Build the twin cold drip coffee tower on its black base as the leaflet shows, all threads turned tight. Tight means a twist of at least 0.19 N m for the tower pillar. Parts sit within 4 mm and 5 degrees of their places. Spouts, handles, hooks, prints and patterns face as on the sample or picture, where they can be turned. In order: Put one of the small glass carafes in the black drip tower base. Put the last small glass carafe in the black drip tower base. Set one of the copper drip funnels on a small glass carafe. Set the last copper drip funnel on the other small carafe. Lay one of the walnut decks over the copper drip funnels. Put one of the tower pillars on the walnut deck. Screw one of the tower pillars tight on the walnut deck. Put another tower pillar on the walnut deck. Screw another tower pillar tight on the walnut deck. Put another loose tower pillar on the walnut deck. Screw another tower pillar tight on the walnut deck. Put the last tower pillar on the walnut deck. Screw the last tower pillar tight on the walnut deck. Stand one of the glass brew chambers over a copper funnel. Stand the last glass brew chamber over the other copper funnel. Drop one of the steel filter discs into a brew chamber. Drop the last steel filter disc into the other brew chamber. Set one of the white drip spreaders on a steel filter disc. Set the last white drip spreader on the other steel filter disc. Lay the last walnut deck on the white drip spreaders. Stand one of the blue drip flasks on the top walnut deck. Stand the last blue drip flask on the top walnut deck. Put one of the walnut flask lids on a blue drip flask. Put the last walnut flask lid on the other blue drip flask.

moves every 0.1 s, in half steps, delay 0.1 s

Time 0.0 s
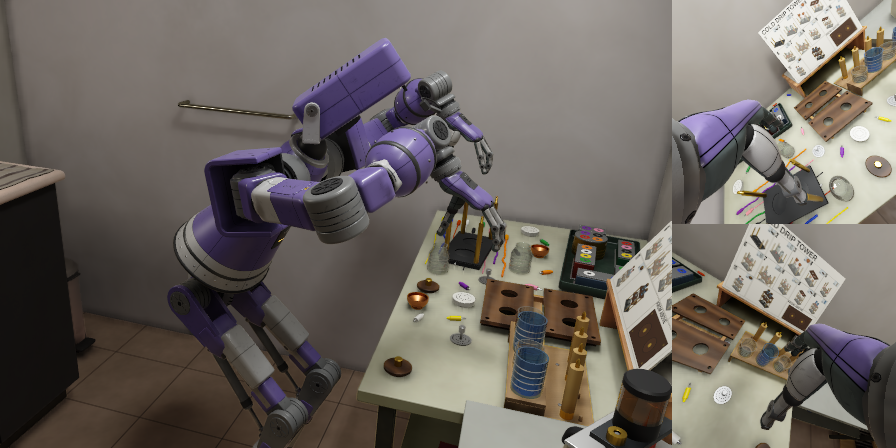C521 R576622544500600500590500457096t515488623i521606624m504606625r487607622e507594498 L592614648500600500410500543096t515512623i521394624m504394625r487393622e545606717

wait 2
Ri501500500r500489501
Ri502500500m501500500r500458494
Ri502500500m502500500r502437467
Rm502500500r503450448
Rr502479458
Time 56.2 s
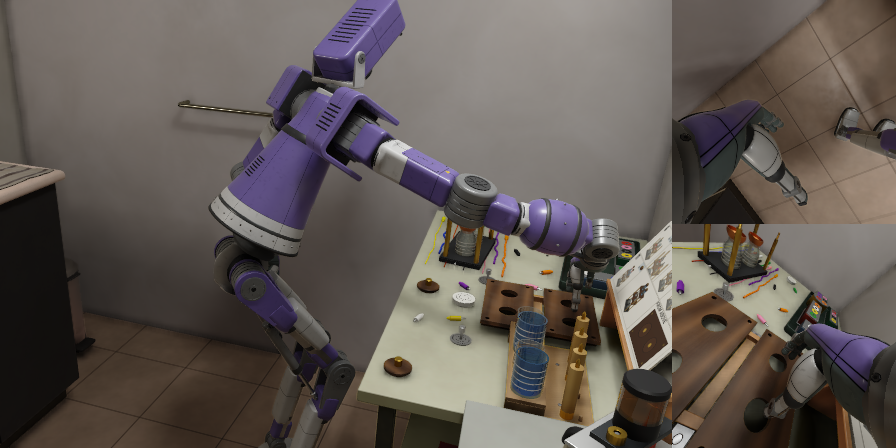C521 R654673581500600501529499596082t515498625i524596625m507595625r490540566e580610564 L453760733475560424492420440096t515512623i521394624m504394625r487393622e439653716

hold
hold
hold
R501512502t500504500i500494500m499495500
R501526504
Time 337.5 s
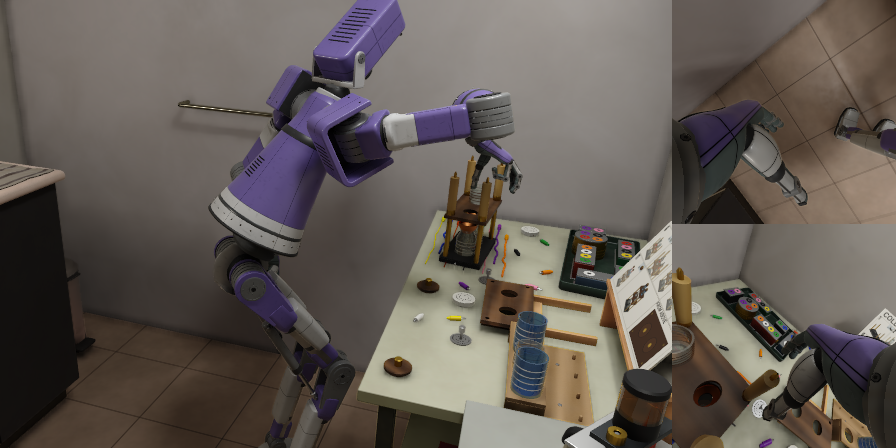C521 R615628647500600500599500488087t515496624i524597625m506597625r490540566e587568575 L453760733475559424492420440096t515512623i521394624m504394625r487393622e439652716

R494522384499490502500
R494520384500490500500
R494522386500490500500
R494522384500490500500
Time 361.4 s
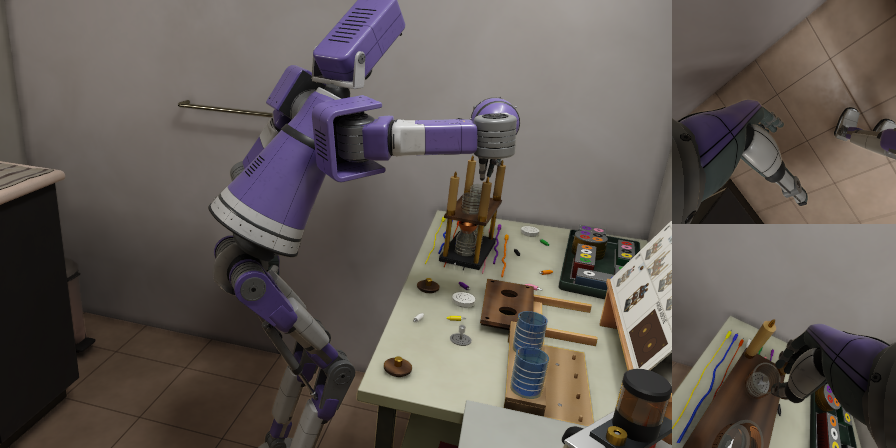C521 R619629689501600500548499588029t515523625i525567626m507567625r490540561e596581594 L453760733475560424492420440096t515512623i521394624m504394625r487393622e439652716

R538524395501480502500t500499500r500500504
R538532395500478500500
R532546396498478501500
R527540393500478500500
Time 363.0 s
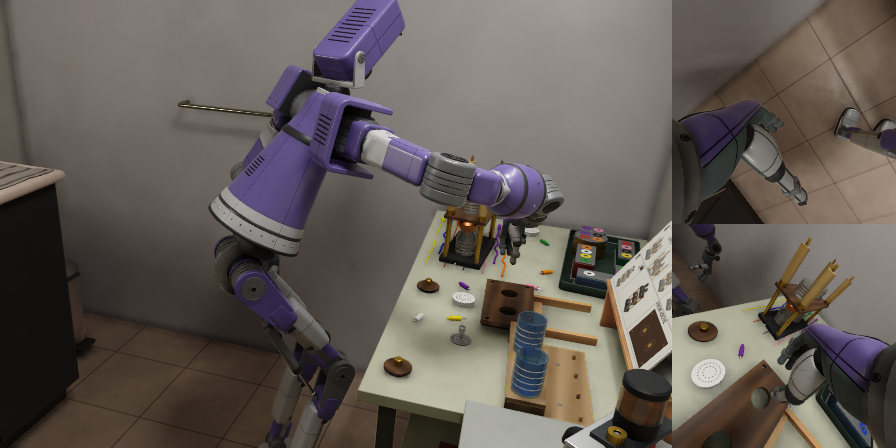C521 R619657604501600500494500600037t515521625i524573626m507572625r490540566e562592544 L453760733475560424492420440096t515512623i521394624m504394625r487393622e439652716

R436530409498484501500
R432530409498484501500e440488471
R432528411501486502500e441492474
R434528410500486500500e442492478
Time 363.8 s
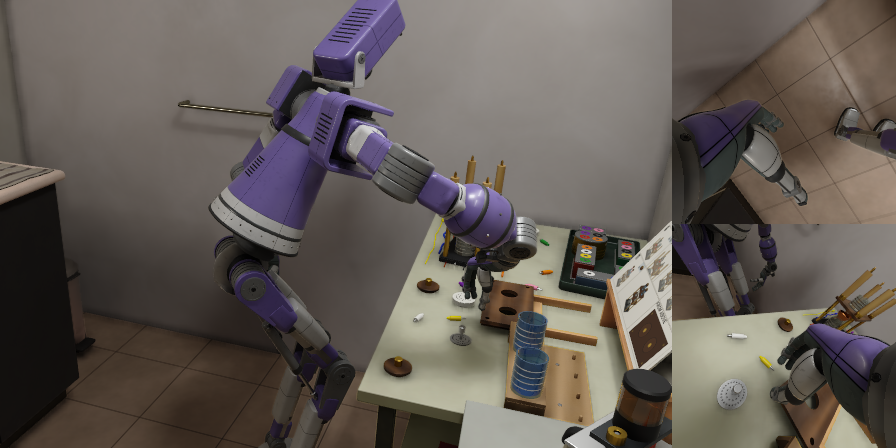C521 R590670564500600500472500596037t515521625i524573626m507572625r490540566e539587534 L453760733475560424492420440096t515512623i521394624m504394625r487393622e439653716

R467514455498492501500
R480508472
R491504488500498500500
hold
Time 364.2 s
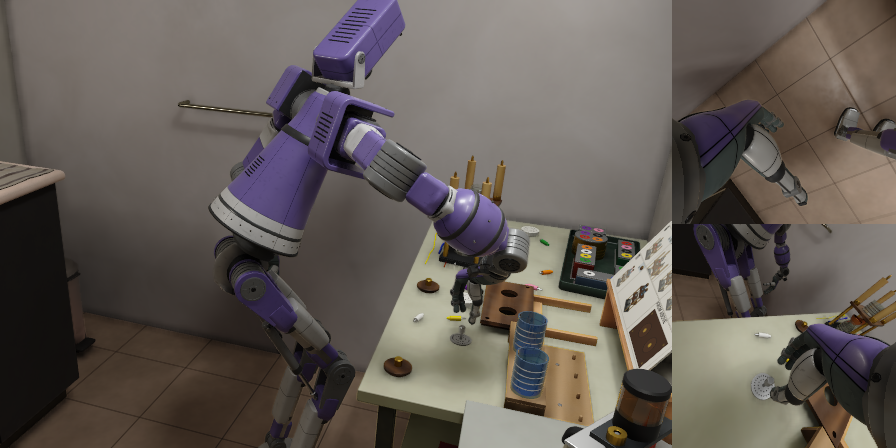C521 R584673556500600500467500595037t515521625i524573626m507572625r490540566e534586533 L453760733475560424492420440096t515512623i521394624m504394625r487393622e439653716

hold
hold
hold
R502510499t500506500i500494500m500495500
R502522499
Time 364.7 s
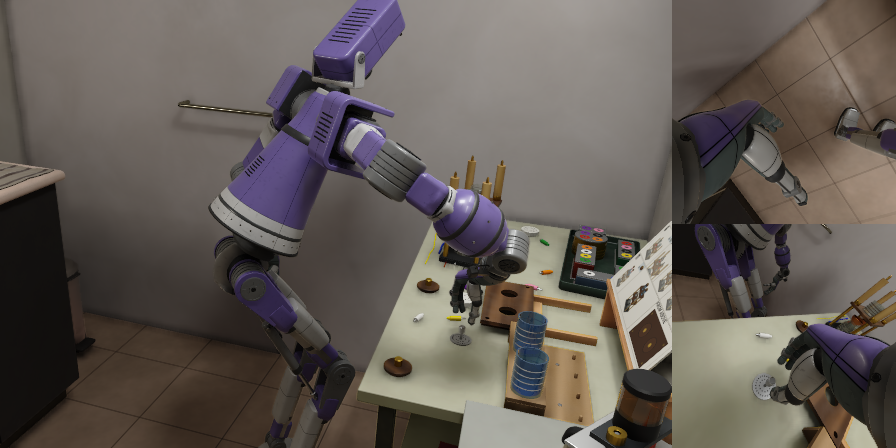C521 R583673556500600500467500594037t515521625i524573626m507572625r490540566e534586533 L453760733475560424492420440096t515512623i521394624m504394625r487393622e439653716

R500530500t500506500i500494500m500495500
R501532502t500505500i500494500m500495500
R500526500t500505500i500494500m500495500
R500518500t500505500i500494500m500495500
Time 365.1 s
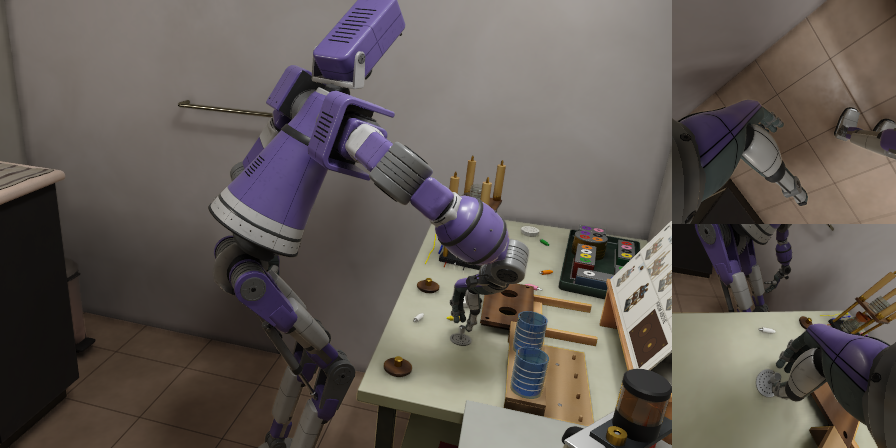C521 R584679556500600500467500594022t515528625i524564626m507565625r490540566e537587533 L453760733475560424492420440096t515512623i521394624m504394625r487393622e439653716

Rt500505500i500494500m500495500
Rt500505500i500494500m500495500
Rt500505500i500493500m500495500
Rt500501500i500498500m500495500
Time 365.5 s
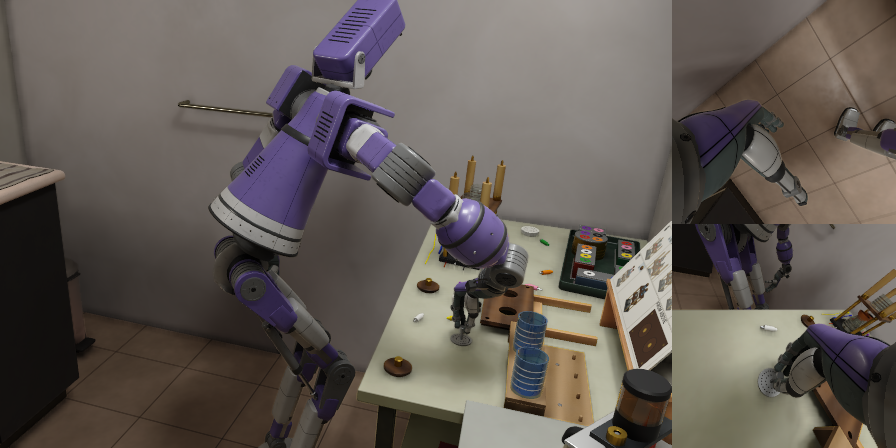C521 R584681556500600500467500594010t515534625i524558626m507559625r490540566e539588534 L453760733475560424492420440096t515512623i521394624m504394625r487393622e439653716

Ri499499499m500494500
Rm500494500
Rt500506499i499495499m500499499
Rt501511497i499493498m499499498r500500499
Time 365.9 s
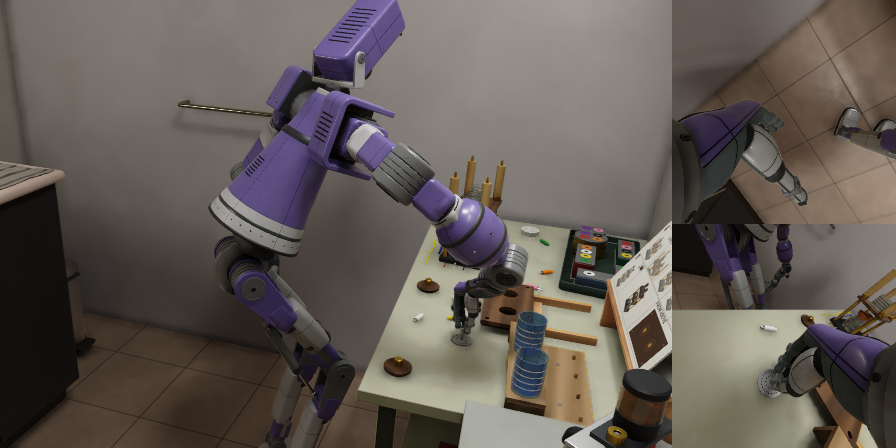C521 R584681556500600500467500594008t515533625i524557626m507554626r490540566e539588534 L453760733475560424492420440096t515512623i521394624m504394625r487393622e439653716

Rt501512496i499493498m499499498r500500497
Rm500497498
Rt501510497r500500497
Rr500500497
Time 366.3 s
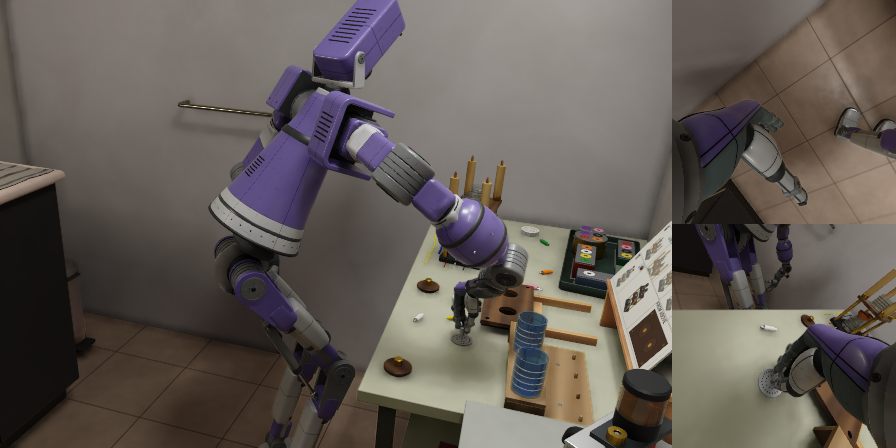C521 R584681556500600500467500594005t514535624i524556626m506554625r490540563e539588534 L453760733475560424492420440096t515512623i521394624m504394625r487393622e439653716

hold
R500496500r500500497
R500490500
R500484500i499493498r500501497
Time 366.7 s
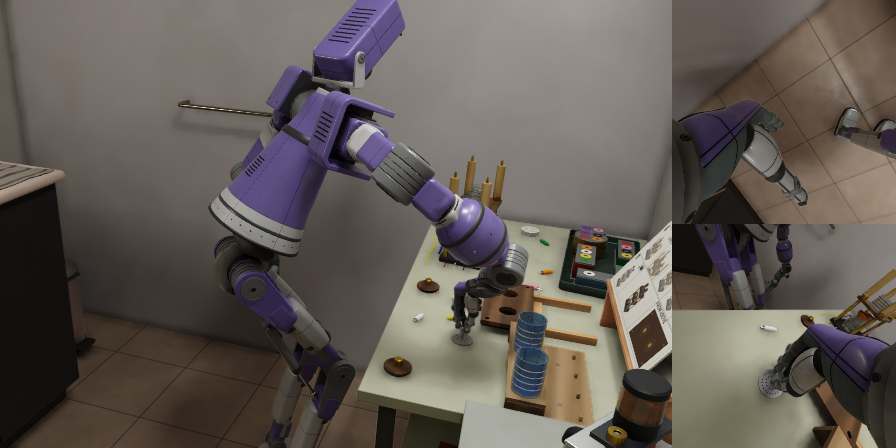C521 R584680556500600500467500594005t514535624i524556626m507554625r490540559e539588534 L453760733475560424492420440096t515512623i521394624m504394625r487393622e439653716

R499476502t502511497
R499460513500502500500
R499444525500504500500t502512496i498492497m499496498r500501499
R498436552500506500500t502513496e467492494
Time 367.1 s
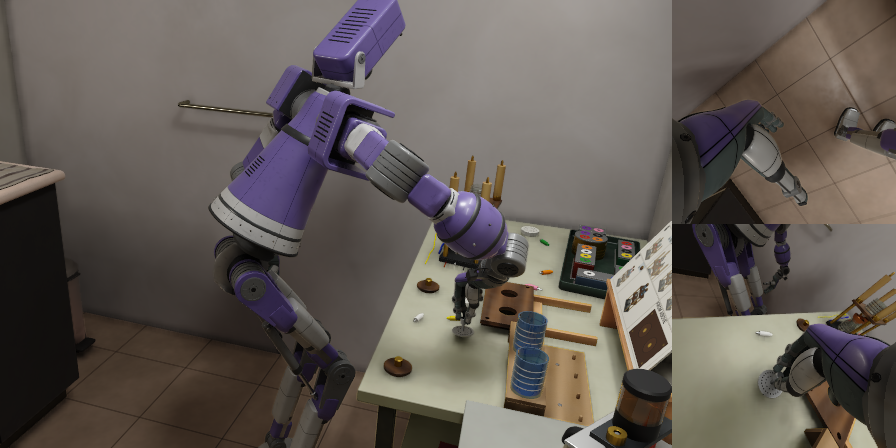C521 R584674558500600500468500595005t514535624i525556626m507555625r490541557e536586533 L453760733475560424492420440096t515512623i521394624m504394625r487393622e439653716

R495438574500510500500r500501499
R497440590500512500500i497491497r500501499
R494442595501512502500
R496446594501512502500
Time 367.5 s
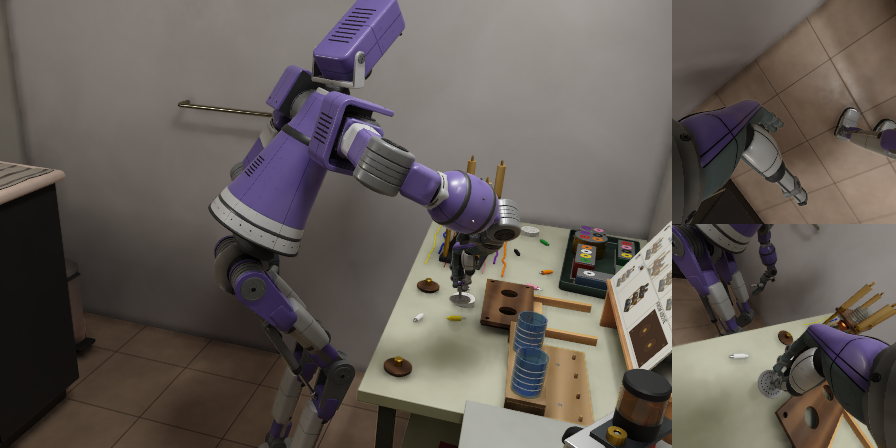C521 R583661573500600499475501597003t514537624i525556626m506553624r490543556e529583532 L453760733475560424492420440096t515512623i521394624m504394625r487393622e439653716

R496446594502514499500
R499446598502514499500
R502444599502512499500
R508444597502512501500i497489496m500498500
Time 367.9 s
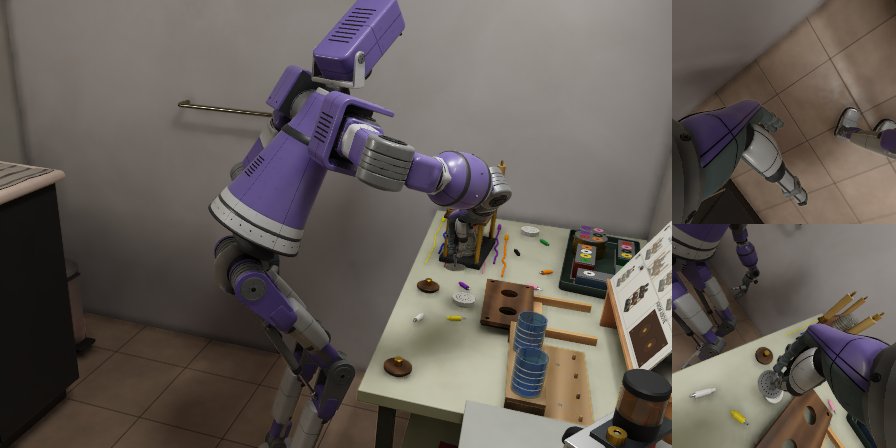C521 R582649593500600499484501599003t514537624i525556627m506553624r490543556e530582532 L453760733475560424492420440096t515512623i521394624m504394625r487393622e439653716

R511446594502514501500
R513448596502514499500
R518448597500512500500
R522446596500512500500
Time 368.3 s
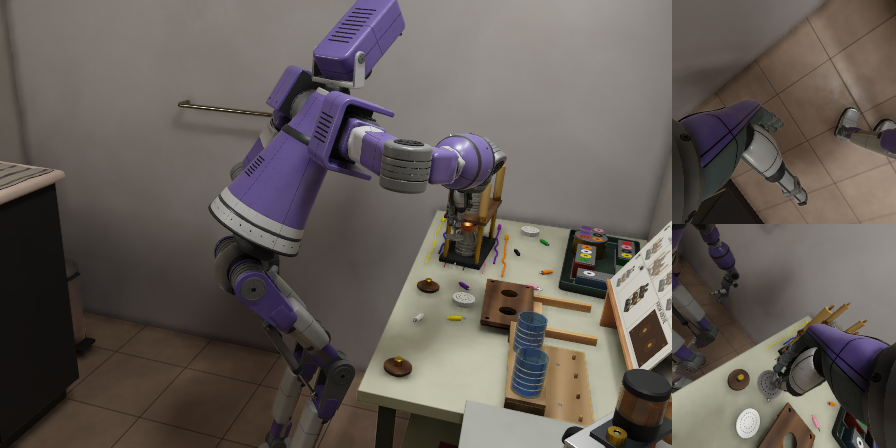C521 R585638613500600499493501600003t514537624i525556626m506553625r490543556e539584534 L453760733475560424492420440096t515512623i521394624m504394625r487393622e439653716

R525446595502512499500
R529446594502514499500
R533450591502512501500t504511497m500498499
R537450592501512502500e597510567
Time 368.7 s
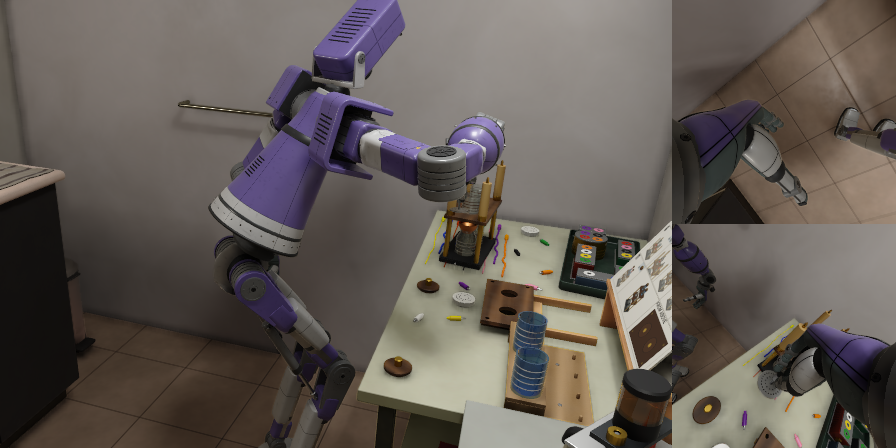C521 R590627633500600499501501600003t514537624i525556626m506553625r490543555e558588542 L453760733475560424492420440096t515512623i521394624m504394625r487393622e439653716

R539450591500512500500e591500575
R540450589499512498500e581492578
R540452589502512499500
R541458590502512499500
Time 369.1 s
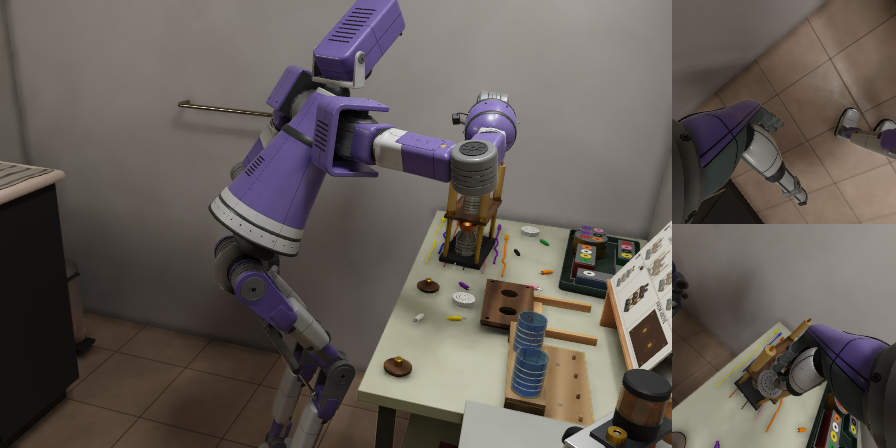C521 R599617652499600499509501600004t515536624i525556626m506553625r490543555e578589557 L453760733475560424492420440096t515512623i521394624m504394625r487393622e439653716

R541472592502512499500
R536516581499510498500
R529556561499508498500t503512496i496488495m500499499
R514576529
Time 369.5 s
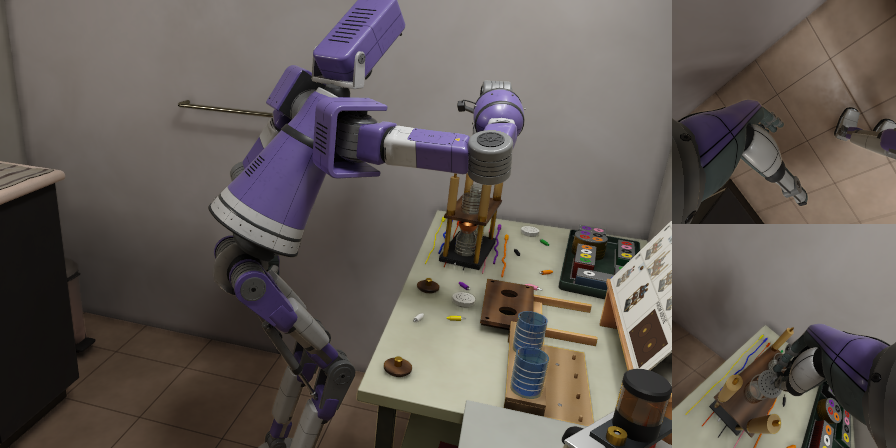C521 R606615669499600499517501599003t515536624i525556626m506553625r490543555e590588575 L453760733475559424492420440096t515512623i521394624m504394625r487393622e439653716

R505572509e497526497
R500554500i497489496m500499500e495516491
R499534498t503511496i497490496m501500500
R499518498t503509498i498491497m501501501
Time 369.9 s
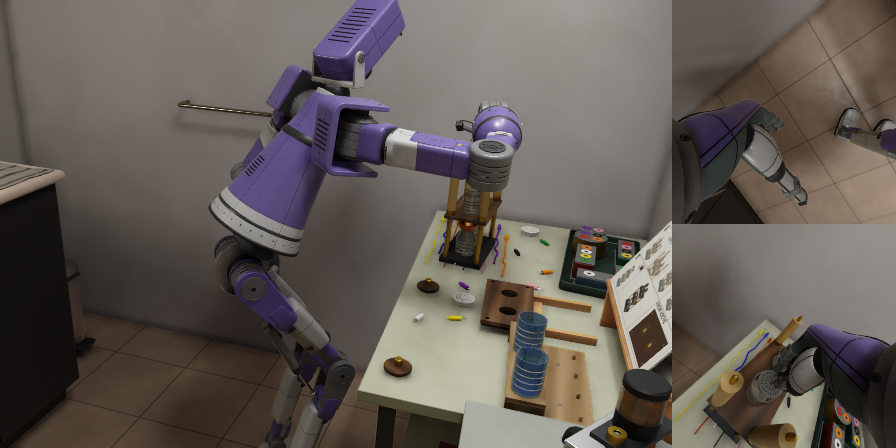C521 R608627672500600500518500598004t514536624i524556626m506553624r490543555e590593577 L453760733475560424492420440096t515512623i521394624m504394625r487393622e439652716

hold
hold
Rt503509497i497489496
hold
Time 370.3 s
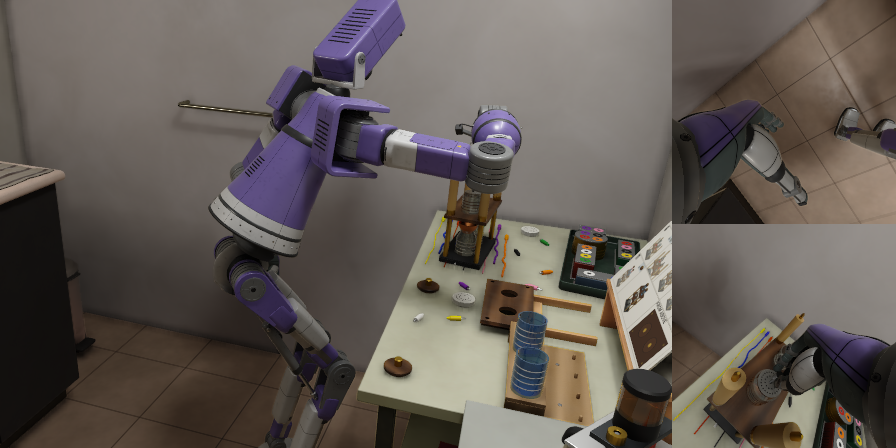C521 R608629672500600500518500598004t515536625i525557627m507554625r490543555e590594576 L453760733475560424492420440096t515512623i521394624m504394625r487393622e439653716

hold
R501500498508500500500
R501500496514500498500
R500506494512500499500
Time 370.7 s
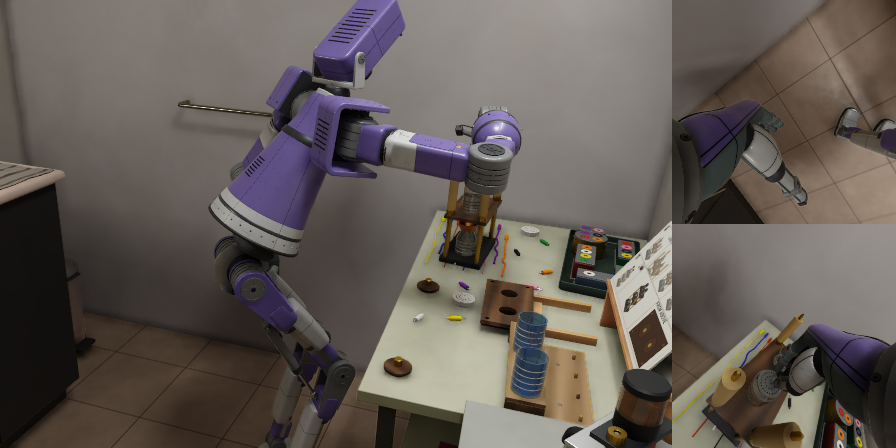C521 R608629672500600503518497598004t515536624i525557627m507554625r490543555e590594575 L453760733475559424492420440096t515512623i521394624m504394625r487393622e439653716

R501510498
R500512500
R500514500
R500520500
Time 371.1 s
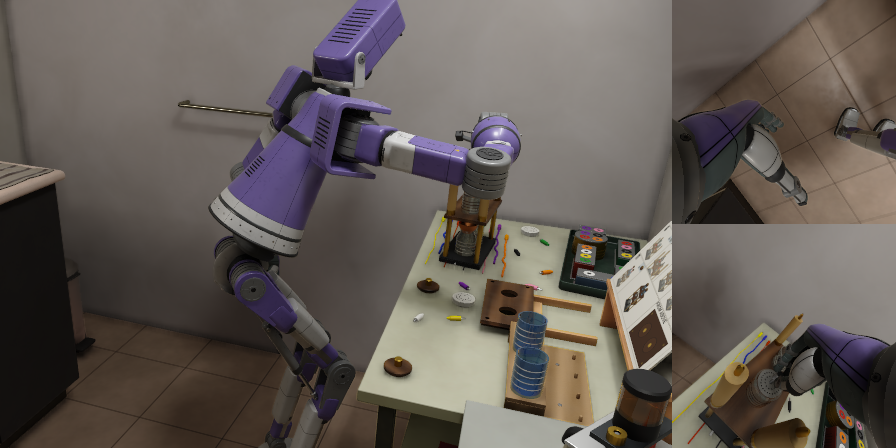C521 R608631671501600507518493598004t515536624i525557627m507554625r490543555e588596573 L453760733475560424492420440096t515512623i521394624m504394625r487393622e439653716

R500528500
R500532500
R500534500
R500526500
